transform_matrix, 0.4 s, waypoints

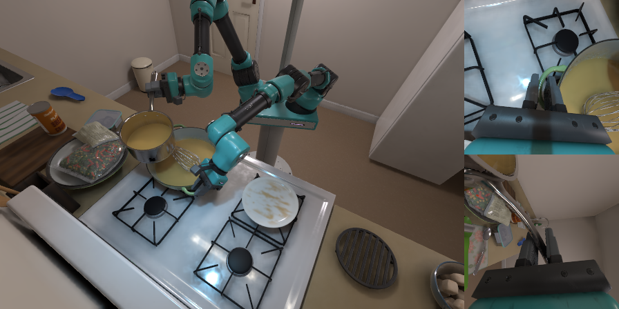R 530 -526 288, 35 -94 0, 7 3 100, 17. L 803 -303 101, 43 -56 -71, -79 -61 0, 14. Camera 1163 -150 730, -64 -7 -76, -13 99 1
right matrix: 0.933 0.069 0.352 0.530 0.351 0.028 -0.936 -0.526 -0.075 0.997 0.001 0.288; gripper: 0.017
left matrix: 0.431 -0.793 0.430 0.803 -0.558 -0.609 -0.564 -0.303 0.709 0.003 -0.705 0.101; gripper: 0.014

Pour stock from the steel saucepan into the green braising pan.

right matrix: 0.913 0.217 0.344 0.471 0.332 0.092 -0.939 -0.507 -0.236 0.972 0.012 0.317; gripper: 0.000
left matrix: 0.418 -0.805 0.420 0.804 -0.566 -0.593 -0.573 -0.301 0.710 0.002 -0.704 0.100; gripper: 0.000
